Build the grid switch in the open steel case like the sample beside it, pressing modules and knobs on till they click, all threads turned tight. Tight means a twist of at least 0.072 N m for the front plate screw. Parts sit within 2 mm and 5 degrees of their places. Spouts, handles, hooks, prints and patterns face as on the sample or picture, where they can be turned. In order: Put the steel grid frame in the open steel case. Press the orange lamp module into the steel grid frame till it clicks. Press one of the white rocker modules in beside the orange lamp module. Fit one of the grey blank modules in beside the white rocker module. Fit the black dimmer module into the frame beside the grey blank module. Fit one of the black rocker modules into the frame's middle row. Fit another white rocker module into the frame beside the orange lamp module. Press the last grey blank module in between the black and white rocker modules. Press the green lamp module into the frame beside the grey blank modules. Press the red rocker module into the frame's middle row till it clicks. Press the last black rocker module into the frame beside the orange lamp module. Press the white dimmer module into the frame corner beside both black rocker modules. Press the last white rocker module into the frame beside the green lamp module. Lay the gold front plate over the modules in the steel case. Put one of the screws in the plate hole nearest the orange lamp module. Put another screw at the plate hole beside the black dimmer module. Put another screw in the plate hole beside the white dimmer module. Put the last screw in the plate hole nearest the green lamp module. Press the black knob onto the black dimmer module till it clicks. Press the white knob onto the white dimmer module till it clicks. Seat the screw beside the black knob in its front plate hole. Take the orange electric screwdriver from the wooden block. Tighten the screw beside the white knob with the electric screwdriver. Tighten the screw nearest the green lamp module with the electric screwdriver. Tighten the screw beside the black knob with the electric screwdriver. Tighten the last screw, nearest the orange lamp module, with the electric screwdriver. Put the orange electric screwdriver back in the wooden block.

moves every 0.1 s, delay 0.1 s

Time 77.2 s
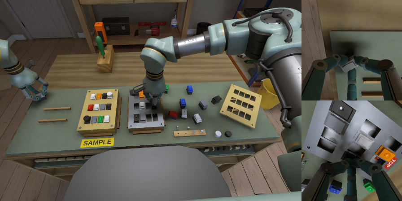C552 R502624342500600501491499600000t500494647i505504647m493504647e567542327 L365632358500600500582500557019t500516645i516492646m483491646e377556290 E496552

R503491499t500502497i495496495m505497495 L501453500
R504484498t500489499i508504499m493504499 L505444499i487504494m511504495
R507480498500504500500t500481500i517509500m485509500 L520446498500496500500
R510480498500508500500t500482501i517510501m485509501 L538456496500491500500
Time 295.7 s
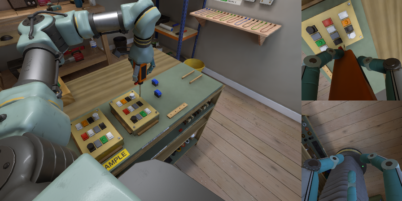C546 R628609264500600500486500401038t500473646i523514646m477513647e637547194 L489591371489598518433479571034t500520641i530492645m479489644e426541347 E536546

L535498457499527498500
L535498459499527498500i461511478m534512478
L531502463499524499500i460511478
L525505470499520499500
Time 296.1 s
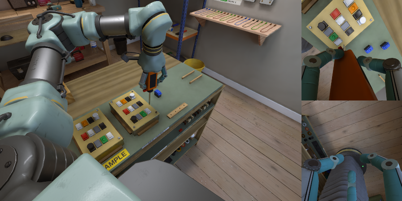C546 R628609265500600500486500401038t500473646i523514646m477513647e637547195 L500591359496598520455481587034t500520642i530492645m479489644e432541349 E536546

L516505480t500491496
Lm535511478
L502500495
hold
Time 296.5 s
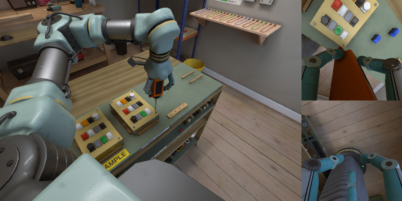C546 R628609265500600500486500401038t500473646i523514646m477513647e637547195 L504593354499598519464482592034t500520642i531492645m479488644e435542349 E536546

Li459510477m535512477
Lt500492496
Lt500492497
hold
hold
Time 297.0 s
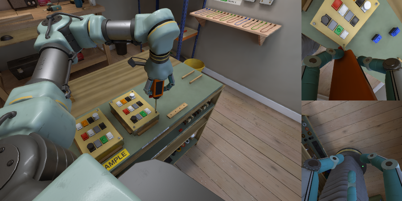C546 R628609264500600500486500401038t500473646i523514646m477513647e637547195 L504593354499598519464482592034t500520642i531492645m479488644e435542349 E536546

L498498500
Lt500493497
Lm536512476
hold
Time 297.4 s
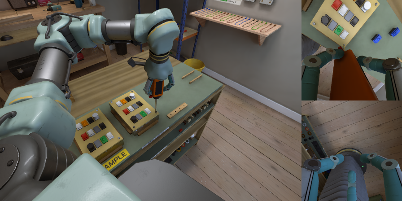C546 R628609264500600500486500401038t500473646i523514646m477513647e637547195 L504593354499598519464482592034t500521642i531492645m479488644e435542349 E536546

Li459509477
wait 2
L501498500t500494497
L502498500
L502499500m537512475
L501500500t500494498
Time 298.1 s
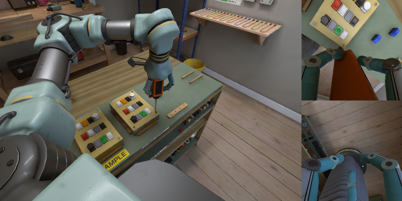C546 R628609264500600500486500401038t500473646i523514646m477513647e637547195 L504593354499598519464482592034t500521642i531492645m479488644e435542350 E536546

L500501499
L500503499m537511475
L500505499
L499507499i458508478
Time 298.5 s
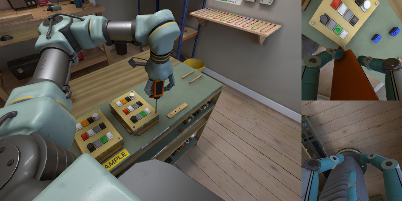C546 R628609264500600500486500401038t500473646i523514646m477513647e637547195 L504594354499598519464482591035t500521642i531492645m480488644e435543350 E536546

L499508499t500495498m536511476
L499508499500501500500i459507478m535510477
L499508499m535509478
Lm534509479
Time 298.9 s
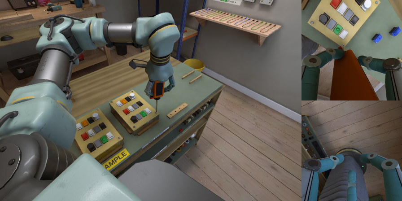C546 R628609265500600500486500401038t500473646i523514646m477513647e637547195 L505595355499598520464481591034t500521642i531493645m480489644e435543350 E536546

L498508500
hold
hold
Lt500495498i458505479
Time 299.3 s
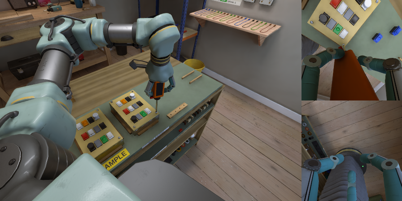C546 R628609265500600500486500401038t500473646i523514646m477513647e637547195 L505595355499598520465482592034t500521642i531494645m480489643e435544351 E536546

L498508500
hold
hold
Lt500496499
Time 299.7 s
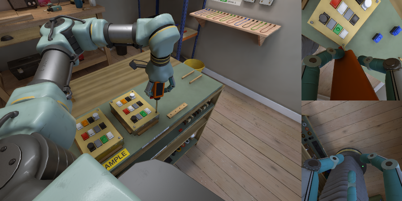C546 R628609265500600500486500401038t500473646i523514646m477513647e637547196 L505595355499598519465482592034t500521642i531494645m480489643e436544351 E536546

hold
L498507500
hold
Li458504478
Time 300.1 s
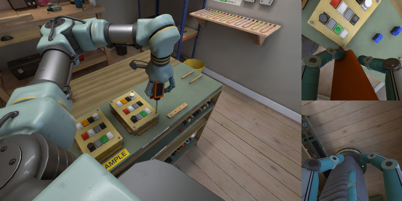C546 R628609265500600500486500401038t500473646i523514646m477513647e637547195 L505596355499598519465482592035t500522643i531494645m480489643e436544350 E536546

L498507500
hold
Li458504479m535508479
L498507500
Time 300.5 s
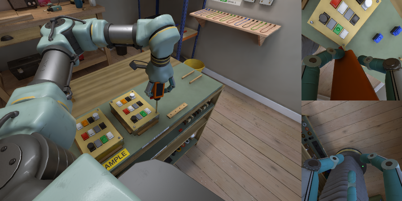C546 R628609265500600500486500401038t500473646i523514646m477513647e637547195 L505596355499598519465482592035t500522643i530494644m480489643e436544351 E536546

Li458503479
hold
L498507500t500496499
Li457503479
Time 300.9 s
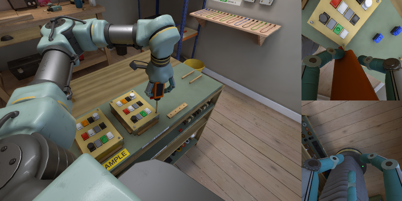C546 R628609265500600500486500401038t500473646i523514646m477513647e637547195 L505596355499598519465482592035t500522643i530494644m480489643e436544351 E536546

hold
hold
L498507500t500497498
hold
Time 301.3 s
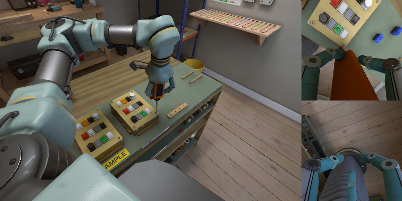C546 R628609265500600500486500401038t500473646i523514646m477513647e637547195 L505596355499598519465482592035t500522643i530494644m480489643e436544351 E536546

Li457502479
Lt500497499
Lm535507479
Li459505479m537504479
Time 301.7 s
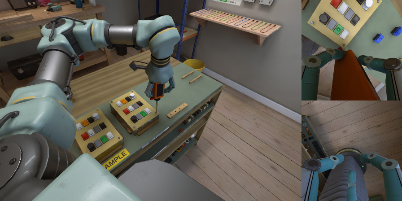C546 R628609265500600500486500401038t500473646i523514646m477513647e637547196 L505596355498598519464482592035t500523643i528489645m477494643e436544351 E536546

L500501501501499499500i462511480m540499479
L501496501501497499500t499495498i465516481m541495478
L501495501501494498500t499493497i467520481m542493478
L502494500501490498500t499490496i471527481m542490478
